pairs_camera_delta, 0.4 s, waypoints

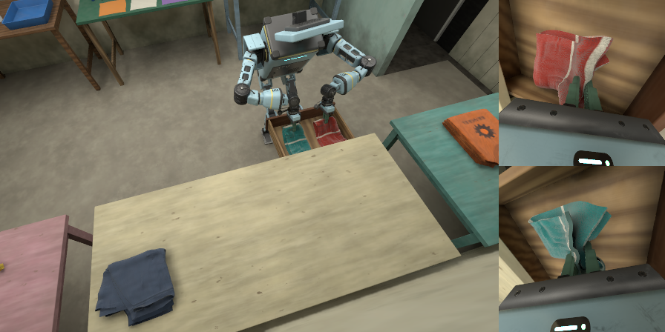R 290 -244 1553, 13 74 66, -24 -62 75, 13. L 507 -300 1573, 13 75 65, -23 -62 75, 10. Base. Camera 2000, -4 -50 -86

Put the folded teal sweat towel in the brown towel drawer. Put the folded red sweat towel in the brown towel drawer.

R: position x=-2 y=-2 z=+25 rotation rx=+4.0 ry=-1.5 rz=+0.6 grip=-5 | L: position x=-2 y=-2 z=+25 rotation rx=+4.6 ry=-1.2 rz=+0.5 grip=-4
